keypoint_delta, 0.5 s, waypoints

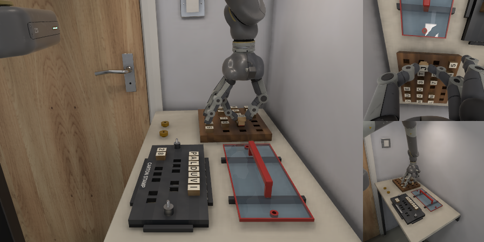R 165 271 745, 1 100 0, -100 1 3, 18, tips 0 -22 175, 30 100 175, 0 20 177, -30 100 174. Camera 354, -1 36 93, 100 4 0

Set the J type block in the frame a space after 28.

R402477421484501501513500501t500513495i500497500m500478491r500496502
